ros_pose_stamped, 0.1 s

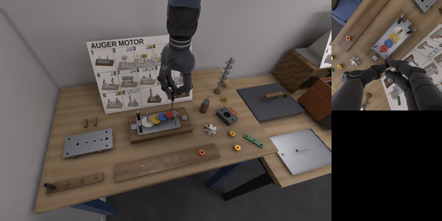R 877 -180 174, 0 0 -100, 87 49 0, 0, tips 0 -13 177, 15 13 179, -15 6 176. Base. Camera 530 34 588, 53 -28 -80, -42 -91 4
pose: {position: {x: 0.8774, y: -0.1802, z: 0.1744}, orientation: {x: -0.507, y: -0.862, z: -0.001, w: 0.000}}
gripper: {position: 0.0000}
thumb: {thumb_x: 0.0000, thumb_y: -0.0126, thumb_z: 0.1767}
index: {index_x: 0.0152, index_y: 0.0129, index_z: 0.1791}
middle: {middle_x: -0.0152, middle_y: 0.0057, middle_z: 0.1762}
base: {forward: 0.0000, left: 0.0000, turn_left: 0.000}

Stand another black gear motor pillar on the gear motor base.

pose: {position: {x: 0.8768, y: -0.1807, z: 0.1679}, orientation: {x: -0.507, y: -0.862, z: -0.001, w: 0.000}}
thumb: {thumb_x: 0.0000, thumb_y: -0.0054, thumb_z: 0.1737}
index: {index_x: 0.0152, index_y: 0.0021, index_z: 0.1751}
middle: {middle_x: -0.0152, middle_y: 0.0054, middle_z: 0.1761}
